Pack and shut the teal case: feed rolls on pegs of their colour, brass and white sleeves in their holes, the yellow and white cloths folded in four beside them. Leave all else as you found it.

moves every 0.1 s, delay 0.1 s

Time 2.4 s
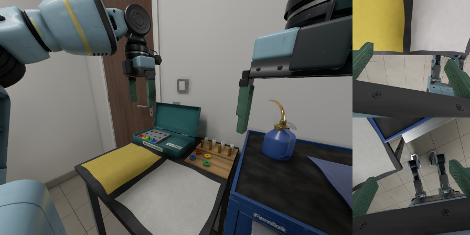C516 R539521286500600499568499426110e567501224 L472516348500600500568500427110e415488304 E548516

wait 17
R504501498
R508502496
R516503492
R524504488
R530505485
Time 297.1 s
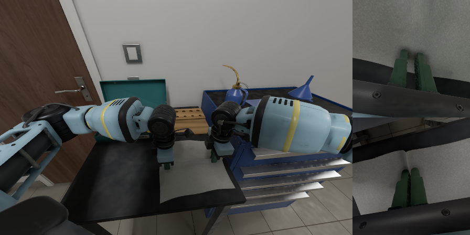C536 R539606322501600499510499400002e591534269 L492605317500600501511501401013e415554317 E520536

L500501500499500500500
L500498499
L500495500
L500493501
L500493501
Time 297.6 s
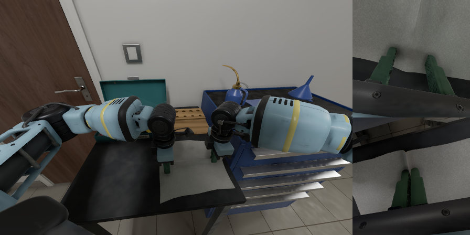C536 R539606322501600499510499400002e591534269 L492604317500600500511500401046e415553317 E520536

L500495501
L500498500
L500499500
hold
hold
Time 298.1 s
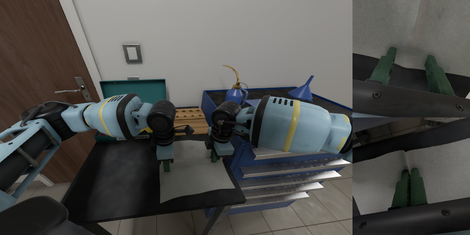C536 R539606322501600499510499400002e591534269 L492602317500600500511500401046e415552317 E520536

L501501501
L502502501
L504503502
L505504503
L505505503
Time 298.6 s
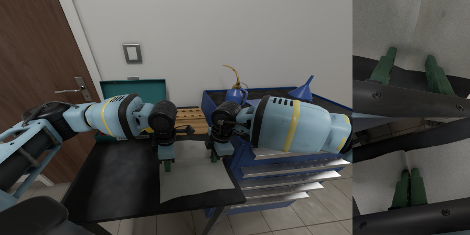C536 R539606322501600499510499400002e591534269 L494603318500600500511500401046e416553318 E520536

L505505502500501500500
L504504502
hold
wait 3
L500501501
L501503501
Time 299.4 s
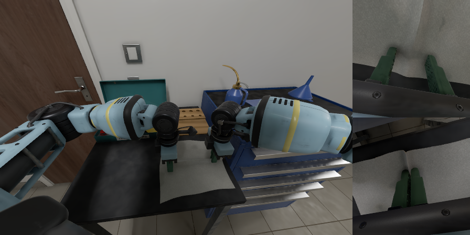C536 R539606322501600499510499400002e591534269 L495604318500600500510500400046e418553318 E520536

L501504501
L500503500
L500503500
L500504500
hold
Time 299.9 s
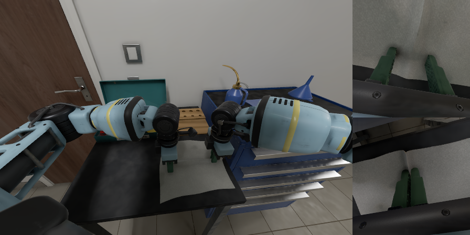C536 R539606322501600499510499400002e591534269 L495605318500600500510500401046e418554318 E520536

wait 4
L500503500
hold
hold
L500503500499500500497
L500503500499500500508
L500503500499500500497
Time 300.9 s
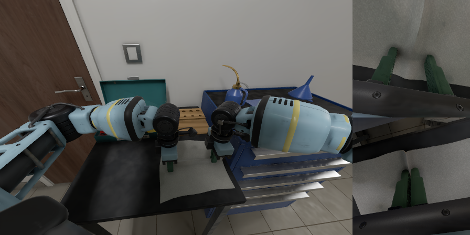C536 R539606322501600499510499400002e591534269 L495605319500600500510500401043e418554318 E520536

L500504500
L500504500499500500497
L500503499
L500503499499500500497
L500504499
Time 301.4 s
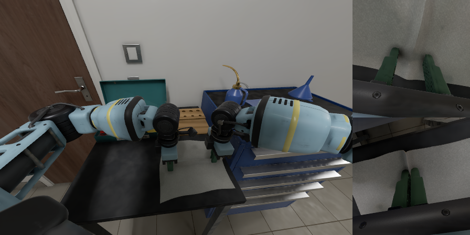C536 R539606322501600499510499400002e591534269 L495605319500600500510500401036e418554318 E520536

L500504499499500500497
hold
L500503499499500500497
hold
L500504499499500500497
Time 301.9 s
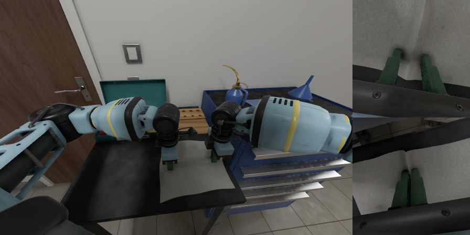C536 R539606322501600499510499400002e591534269 L495605319500600500510500401031e418554318 E520536

hold
L500503499499500500497
hold
L500504499499500500497
hold
